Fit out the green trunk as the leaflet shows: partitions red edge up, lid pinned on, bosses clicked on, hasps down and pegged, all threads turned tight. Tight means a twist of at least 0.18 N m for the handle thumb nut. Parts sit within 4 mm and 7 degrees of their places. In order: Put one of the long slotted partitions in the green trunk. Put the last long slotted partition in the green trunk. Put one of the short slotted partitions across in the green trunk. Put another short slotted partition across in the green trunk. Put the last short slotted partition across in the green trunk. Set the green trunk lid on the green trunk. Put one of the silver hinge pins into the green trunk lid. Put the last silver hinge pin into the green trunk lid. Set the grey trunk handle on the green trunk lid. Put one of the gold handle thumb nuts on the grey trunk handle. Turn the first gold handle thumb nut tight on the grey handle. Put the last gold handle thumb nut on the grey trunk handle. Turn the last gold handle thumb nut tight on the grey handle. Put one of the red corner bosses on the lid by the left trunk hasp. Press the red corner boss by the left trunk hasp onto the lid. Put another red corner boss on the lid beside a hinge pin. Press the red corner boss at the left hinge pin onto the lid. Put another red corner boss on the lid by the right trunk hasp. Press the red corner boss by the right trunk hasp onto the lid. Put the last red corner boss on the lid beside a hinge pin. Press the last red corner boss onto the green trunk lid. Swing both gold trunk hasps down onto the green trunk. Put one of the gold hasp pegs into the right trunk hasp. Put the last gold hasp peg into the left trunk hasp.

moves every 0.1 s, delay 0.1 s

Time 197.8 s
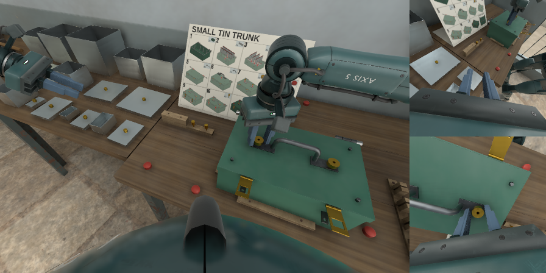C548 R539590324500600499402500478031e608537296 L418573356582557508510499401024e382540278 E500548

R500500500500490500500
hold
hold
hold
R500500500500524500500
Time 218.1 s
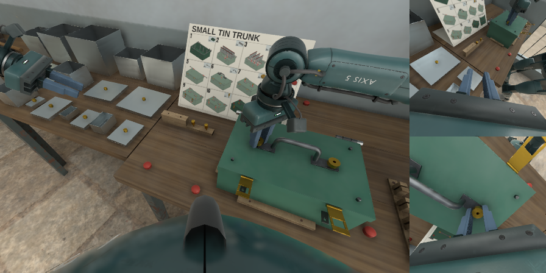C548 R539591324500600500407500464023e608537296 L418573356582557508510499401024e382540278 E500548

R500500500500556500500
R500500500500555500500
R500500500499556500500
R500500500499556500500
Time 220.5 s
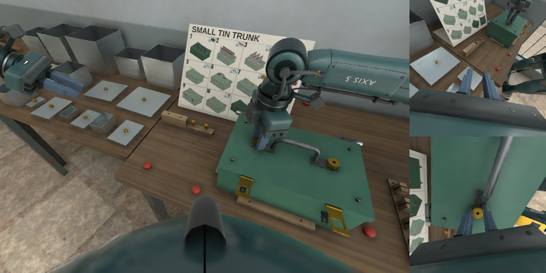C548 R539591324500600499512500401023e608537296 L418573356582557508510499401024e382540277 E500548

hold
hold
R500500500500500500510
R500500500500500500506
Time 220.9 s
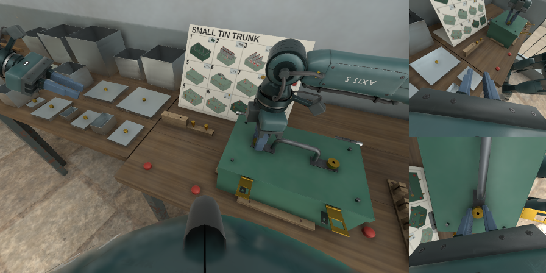C548 R539592324500600500492500400023e608537296 L418574356582557508510499401024e382541278 E500548

hold
hold
R500500500500496500500
R500500500500476500500
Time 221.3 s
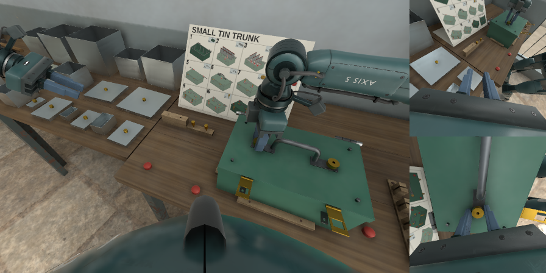C548 R539592324500600500492500400029e608537296 L418574356582557508510499401024e382541278 E500548

R500500500500455500500
R500500500500447500500
R500500500500444500500
R500500500500443500500
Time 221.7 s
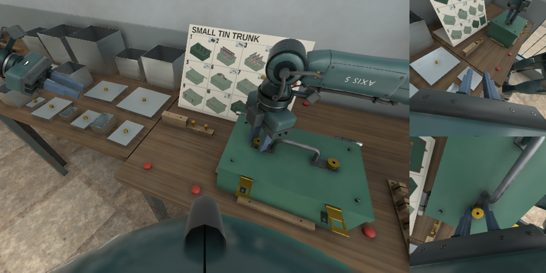C548 R539592324500600499537499407029e608537296 L418574356582557508510499401024e382541278 E500548

R500500500500444500500
R500500500500444500500e500498501
R500500500500444500500
R500500500500444500500
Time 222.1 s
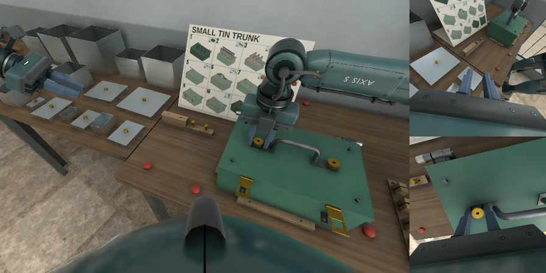C548 R539592324500600498597500476029e608537296 L418574356582557508510499401024e382541278 E500548

R500500500500445501500
R500500500500445501500
R500500501501444500500
R500500500501444500500e499498501
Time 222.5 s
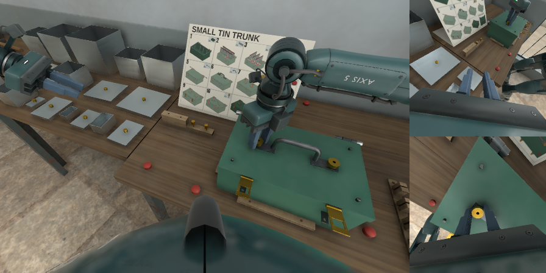C548 R539591324500600498582501557029e608537296 L418573356582557508510499401024e382541278 E500548

R500500500500444500500
R500500500500444500500
R500500500500444500500
R500500500500444500500
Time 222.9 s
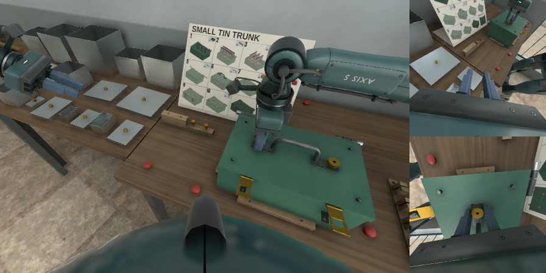C548 R539591324501600499512501599029e608537296 L418573356582557508510499401024e382540278 E500548

R500500500500445500500
R500500500500445500500e501497500
R500500500500444500500
R500500500500444500500
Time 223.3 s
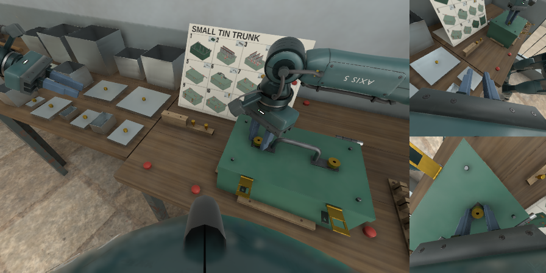C548 R539591324501600499434501575029e608537296 L418573356582557508510499401024e382540277 E500548

R500500500500443500500
R500500500500444500500
R500500500500445500500
R500500500500444500500
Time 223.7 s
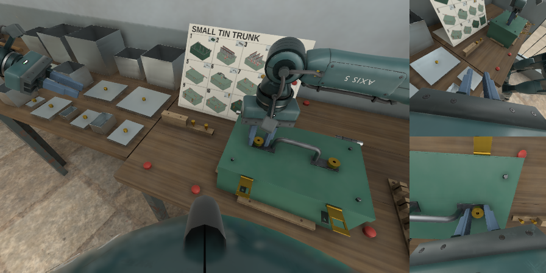C548 R539591324500600500400500500029e608537296 L418573356582557508510499401024e382540278 E500548

R500500500500447500471
R500500500500467500500e501496500
R500500500500489500500
hold
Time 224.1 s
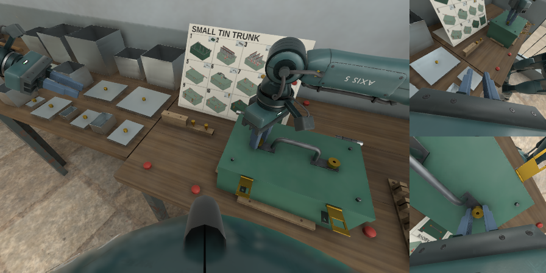C548 R539591324500600499424500436023e608537296 L418573356582557508510499401024e382540278 E500548

R500500500500504500500
R500500500500524500500
R500500500500545500500
R500500500500554500500
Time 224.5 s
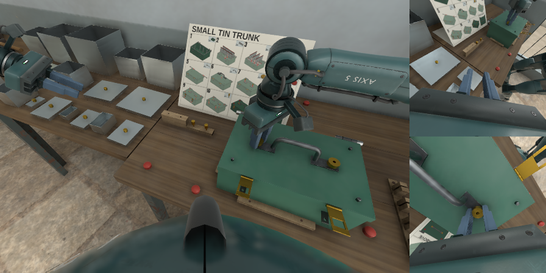C548 R539591324500600499415500447023e608537296 L418573356582557508510499401024e382540278 E500548

R500500500500555500500
R500500500500556500500
R500500500500556500500e500497501
R500500500499556500500
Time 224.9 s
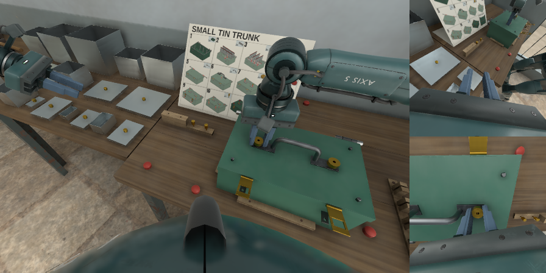C548 R539591324500600500401500516023e608538296 L418573356582557508510499401024e382540278 E500548

R500500500499556500500
R500500500500556500500
R500500500500556500500
R500500500500555500500
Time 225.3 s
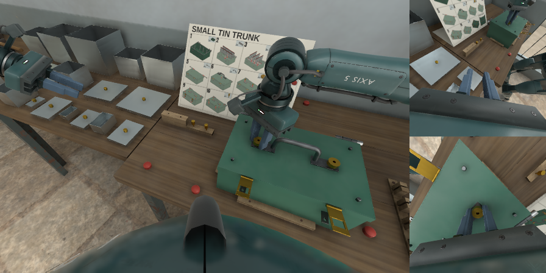C548 R539591324500600499447501585023e608537296 L418573356582557508510499401024e382540278 E500548

R500500500500556500500e500497501
R500500500499556500500
R500500500499556500500
R500500500500556500500
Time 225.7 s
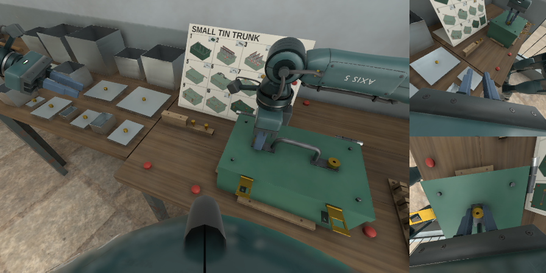C548 R539591324500600499538501592023e608537296 L418573356582557508510499401024e382540278 E500548

R500500500500556500500
R500500500500555500500e500498501
R500500500500552500500
R500500500500533500500
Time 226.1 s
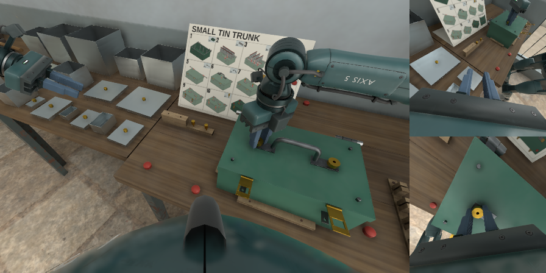C548 R539591324500600499590500543023e608537296 L418573356582557508510499401024e382540278 E500548

hold
hold
hold
R500500500500518500500
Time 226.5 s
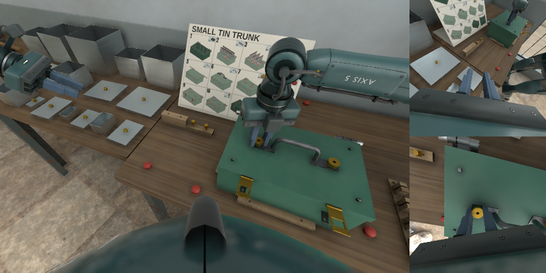C548 R539591324500600499600500505023e608537296 L418573356582557508510499401024e382540278 E500548

R500500500500532500500
R500500500500523500500
hold
R500500500500503500500
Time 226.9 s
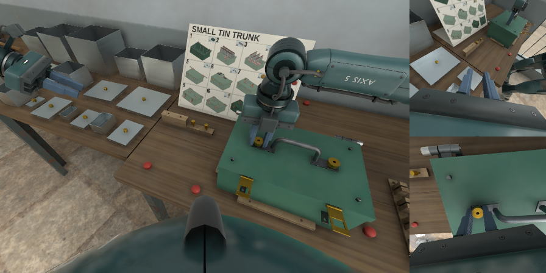C548 R539591324500600499597500476023e608537296 L418573356582557508510499401024e382540278 E500548

hold
hold
hold
R501500499500501500510
R501500499500501500508
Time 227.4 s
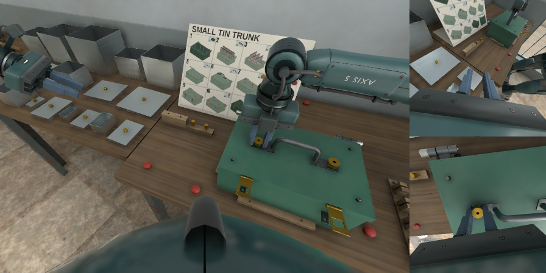C548 R539591324500600499597500474023e608537296 L418573356582557508510499401024e382540278 E500548

hold
R500500500
hold
hold
hold
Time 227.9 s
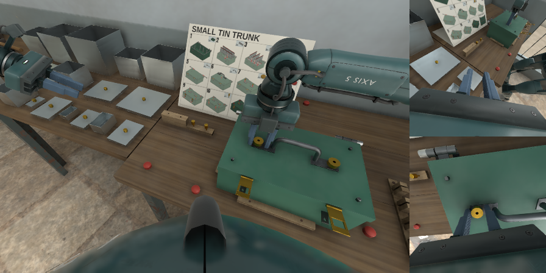C548 R539591324500600499596500473031e608537296 L418573356582557508510499401024e382540278 E500548

R500490500
R497480499500497500505
R488482495500486500500
R478490490499473500500e486493510
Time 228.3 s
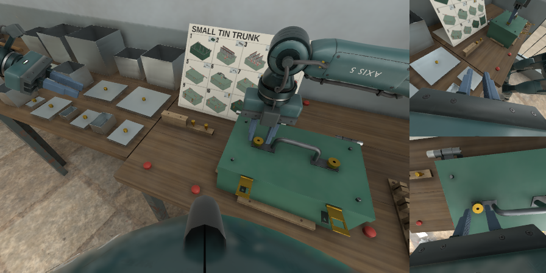C548 R538586324500600499598500478036e608535296 L418573356582557508510499401024e382540278 E500548

R469497486499463500500e479495514
R464501484500457500500
R462503483500455500500
R462503483500454501500
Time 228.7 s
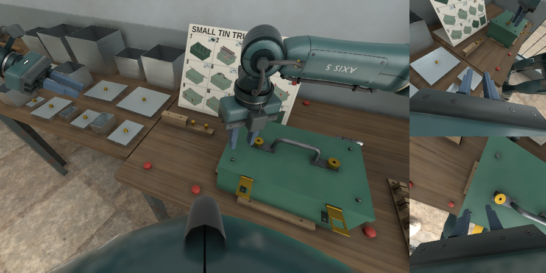C548 R524585318501600499594500535036e599534302 L418573356582557508510499401024e382541278 E500548

R463502484500454501500
R463503484500455500500
R464507484500458500500
R467512485500461501500
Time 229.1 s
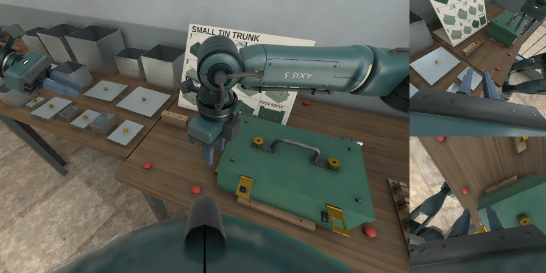C548 R510586311501600499557501582036e584535308 L418573356582557508510499401024e382541278 E500548

R477523489500470501500
R485534493500481500500
R493540497500491500500
R498540499
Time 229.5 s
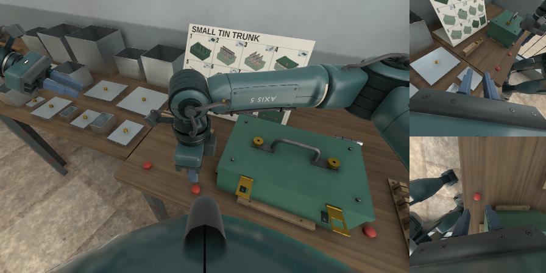C548 R499596306501600499515501599036e573540311 L418573356582557508510499401024e382541278 E500548

R501534500
R501525500
R500514501
hold
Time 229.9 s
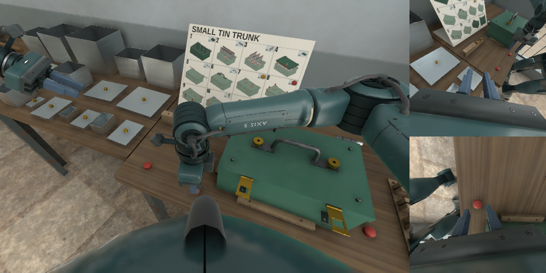C548 R499611306501600499513501599036e572548310 L418573356582557508510499401024e382541278 E500548

R500500500
hold
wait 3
R500507500
R500515499
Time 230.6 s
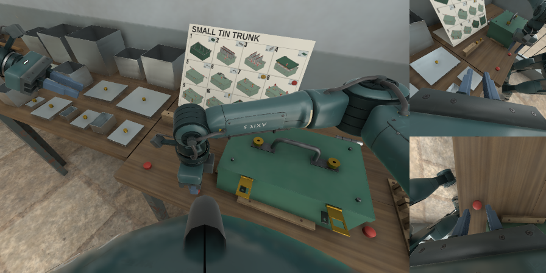C548 R499612306501600499513501599036e572549310 L418573356582557508510499401024e382541278 E500548

R500519499
R500517500
R500510500
hold
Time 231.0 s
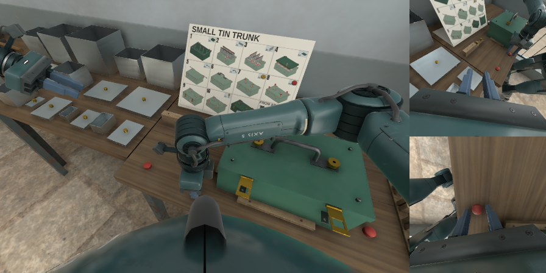C548 R499618306501600499513501599036e572552309 L418573356582557508510499401024e382541278 E500548

R500500500
R500500500500500500464
hold
hold
hold
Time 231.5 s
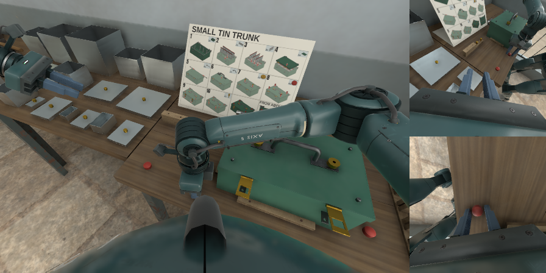C548 R499620306501600499513501599031e572553309 L418573356582557508510499401024e382541278 E500548

hold
hold
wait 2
R500492500
R500482500
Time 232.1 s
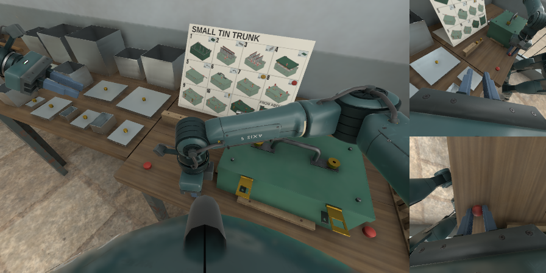C548 R499619306501600499513501599022e572553309 L418573356582557508510499401024e382541278 E500548

R500469500
R500460500
R504452501
R510450502
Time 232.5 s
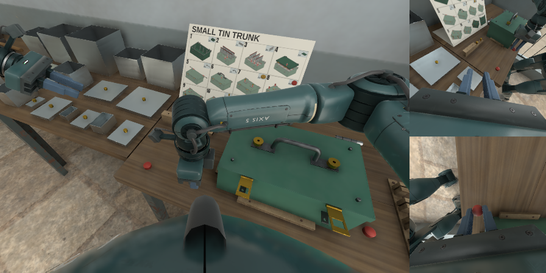C548 R499607306501600499513501599022e573546310 L418573356582557508510499401024e382541278 E500548

R524459506
R539471511
R545481513
R542488512
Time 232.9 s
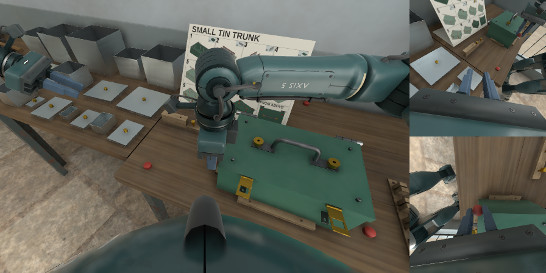C548 R511588309501600499513501599022e583537308 L418573356582557508510499401024e382541278 E500548

R529500507
R513510503
R504509501
Re501499500
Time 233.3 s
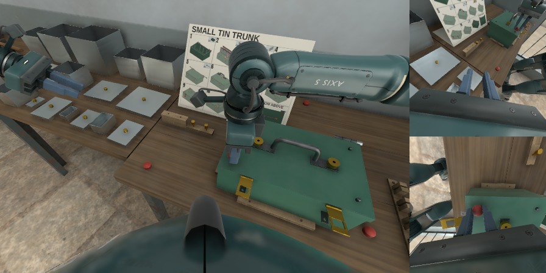C548 R522589312501600498513501599022e595537304 L418573356582557508510499401024e382541278 E500548

hold
hold
hold
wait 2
R499503501
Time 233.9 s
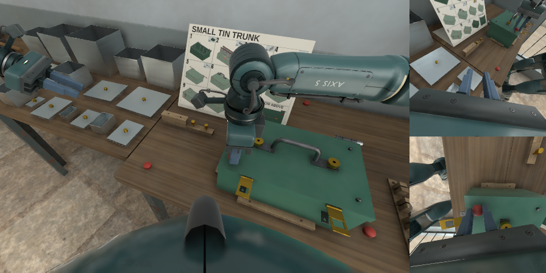C548 R522589312501600499513501599022e595537303 L418573356582557508510499401024e382541278 E500548

R499506501
R500507500
R500506500
hold
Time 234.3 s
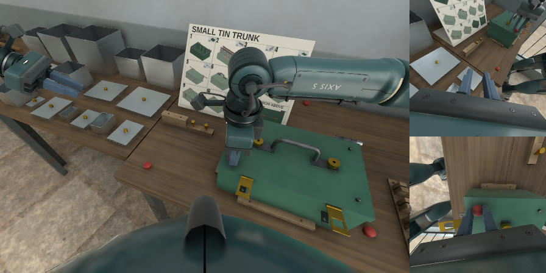C548 R521591312501600499513501599022e595538304 L418573356582557508510499401024e382541278 E500548

hold
hold
R501501500500500500510
R501499500500500500508
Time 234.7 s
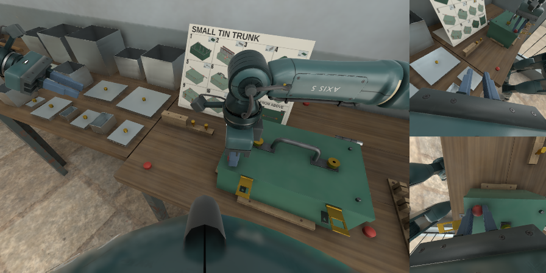C548 R521591312501600499513501599023e595538304 L418573356582557508510499401024e382541278 E500548

R500493499
R500487500
R499489500
R499494501
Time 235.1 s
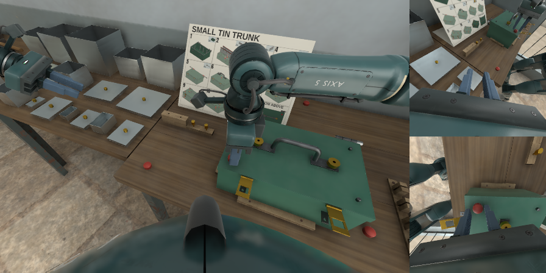C548 R522589312501600499513501599030e595537304 L418573356582557508510499401024e382541278 E500548

R500498500
R500499500
R500500500500500500470
R500500500
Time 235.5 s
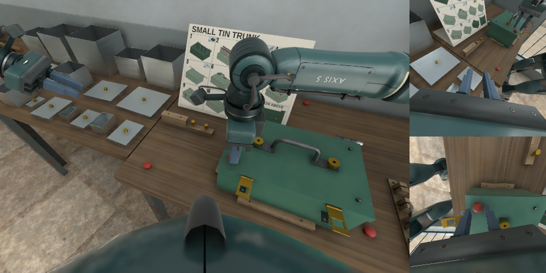C548 R521587312501600499513501599029e595536304 L418573356582557508510499401024e382541278 E500548

hold
hold
hold
hold
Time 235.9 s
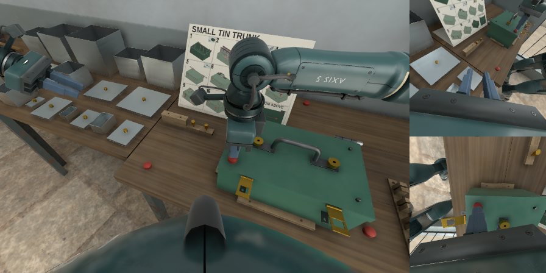C548 R521587312501600499513501599000e595536304 L418573356582557508510499401024e382541278 E500548

hold
R500503500
R500506500
R500509500
R500511500
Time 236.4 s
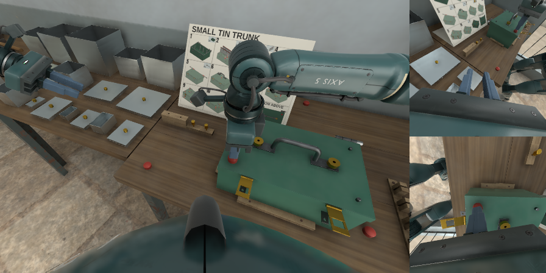C548 R521588312501600499513501599000e595537304 L418573356582557508510499401024e382541278 E500548

R500515500
R500519500
R500520500
R500521500
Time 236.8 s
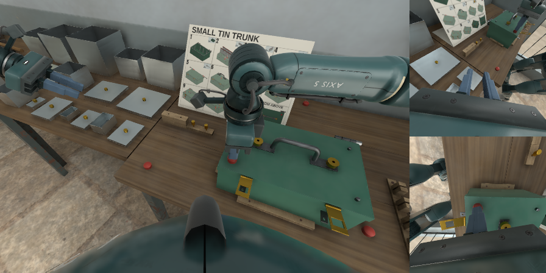C548 R521589313500600500513500599000e595537304 L418573356582557508510499401024e382541278 E500548

hold
hold
R500510500 L508508497500501504512
R503497499 L516516491500502508500
R515481495 L526525482500504514500
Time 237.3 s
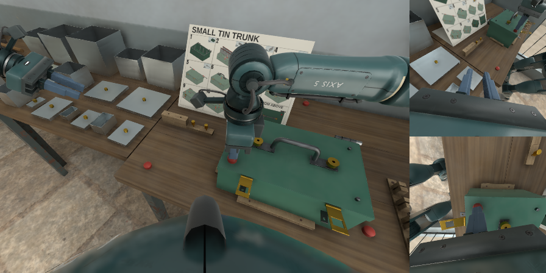C548 R521589313501600499513500599000e595537304 L419575355580559507509500400029e382541277 E500548

R528465490 L534531475500505518500
R537461486e533479478 L538535472500505520500
R540464485e536480473 L539537472500506521500
R533472488 L540537471500506521500
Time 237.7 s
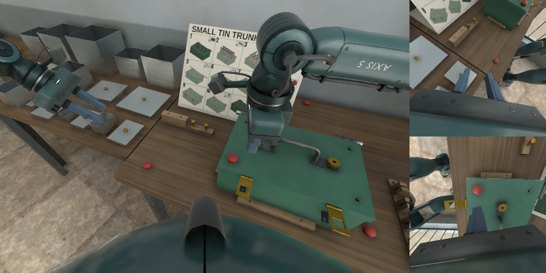C548 R532576308501600499513501599000e605531298 L433588345563577502503501400036e379540272 E500548

R522481492 L539536471500506521500
R511491496 L538536472500506520500
L534533476501505519500
R500500500 L527526481501504515500
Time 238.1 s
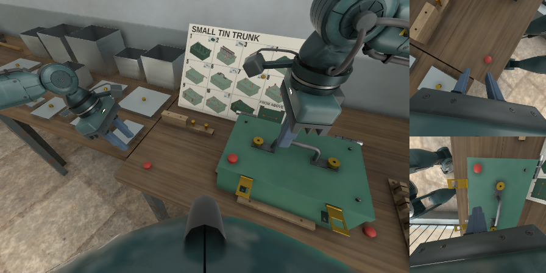C548 R542568304500600499513501599000e614527290 L450604333536593498493500400036e382540278 E500548

L518516487500503510500
L508508493
L502503498500500501500
hold
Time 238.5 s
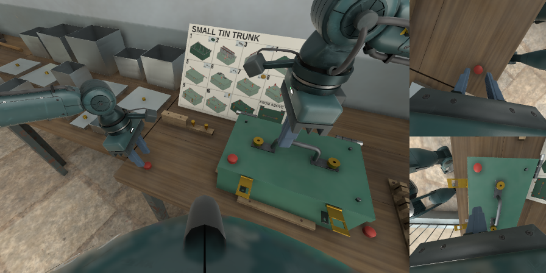C548 R542568304501600499513501599000e614527290 L459611327520598497488499401036e388541285 E500548

hold
hold
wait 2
L502508499
L504516499e505503505
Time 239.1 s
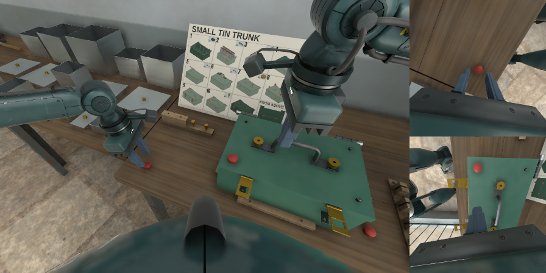C548 R542568304501600499513501599000e614527290 L459612327520598497488500401036e388541285 E500548

L504519498
L503516499
L502510499
hold
